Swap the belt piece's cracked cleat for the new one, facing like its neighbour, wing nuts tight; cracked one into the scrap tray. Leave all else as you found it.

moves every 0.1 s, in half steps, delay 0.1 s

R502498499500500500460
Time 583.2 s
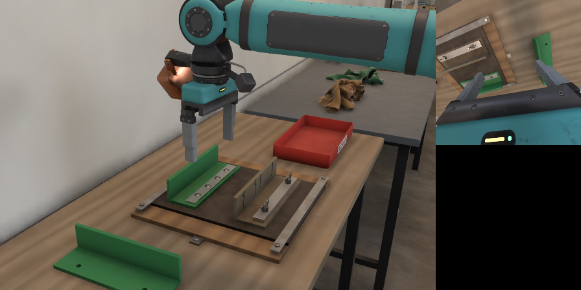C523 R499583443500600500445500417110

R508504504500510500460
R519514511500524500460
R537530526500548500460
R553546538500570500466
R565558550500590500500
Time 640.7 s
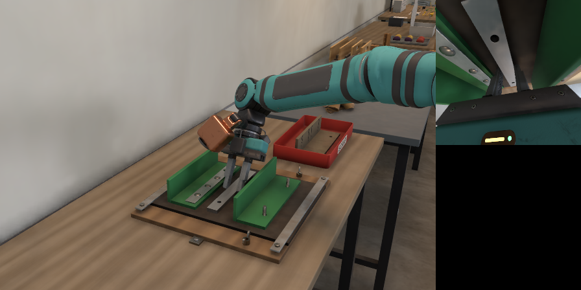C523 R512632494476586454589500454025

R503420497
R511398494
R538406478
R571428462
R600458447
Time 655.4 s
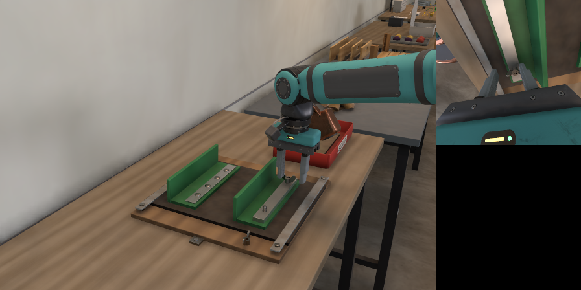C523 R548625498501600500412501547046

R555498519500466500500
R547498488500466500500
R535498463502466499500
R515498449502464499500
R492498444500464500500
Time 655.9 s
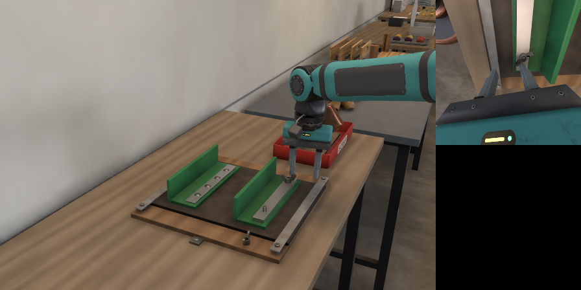C523 R556626500500600500404500527046

R470498458500464500500
R457498477500464500500
R453500510500464500500
R459500538498464500500
R474498557498464500500
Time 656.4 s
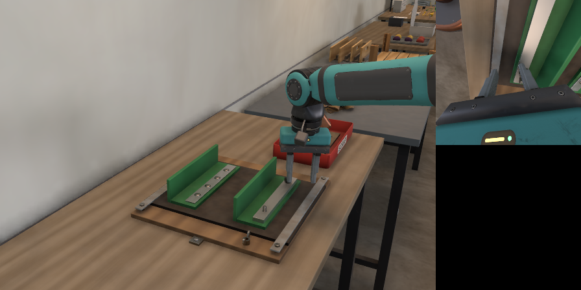C523 R551626495500600500400500500046

R493498568500464500500
R513498563502464502500
R532498548502464502500
R545498518502466500500
R547496490500466500500
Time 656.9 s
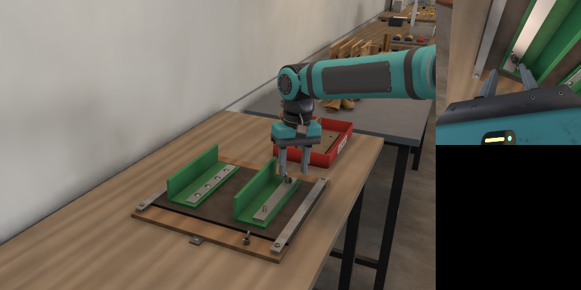C523 R551626506500600500403500475046

R539498465500466500500
R525498449500464500500
R501498447500464500500
R478498455500464500500
R456498480500464500500
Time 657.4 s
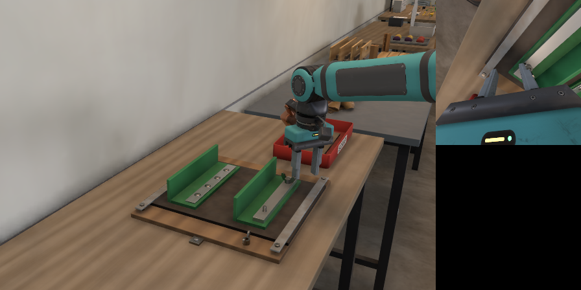C523 R556626500500600500412500453046

R445500504500464500500
R445498531500464500500
R451500541500466500500
R470504519500476500500
R488510484
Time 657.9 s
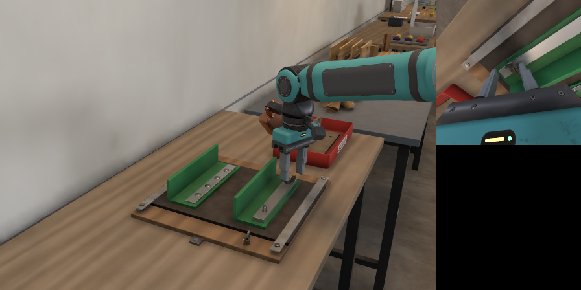C523 R547626503500600500426500433046

R500510467
R504510473501498501500
hold
hold
hold
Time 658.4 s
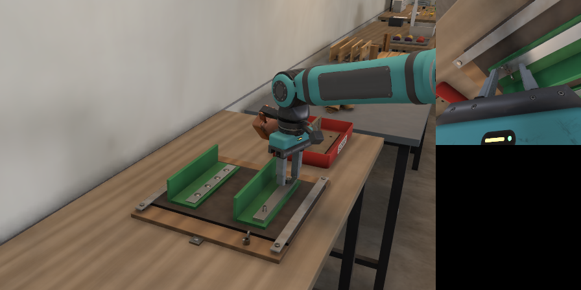C523 R546628499500600500429500430046

hold
R501498499500500500460
R501498499500500500460
R501498499500500500462
hold
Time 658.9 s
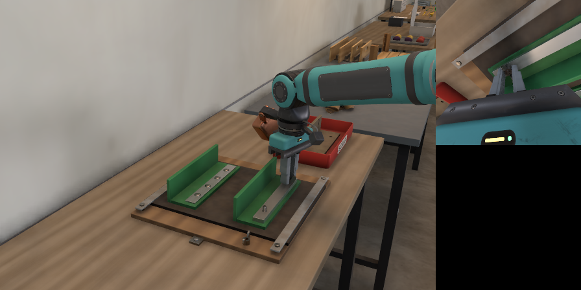C523 R546629499500600500429500430015

R500498497500504500500
R500498497500520500500
R500498497500542500500
R500498497500572500500
R500498497500598500500
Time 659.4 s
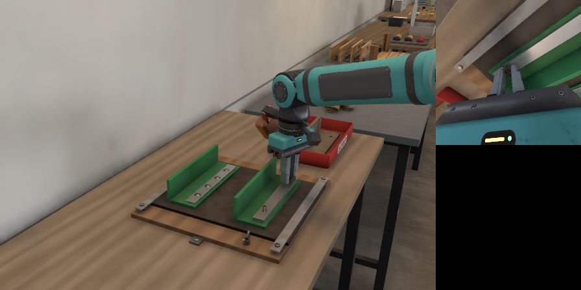C523 R546629499500600500417500444014

R501498498500616500500
R501498498500624500500
R501498498500624500500
R500498498500618500500
R500498498500608500500
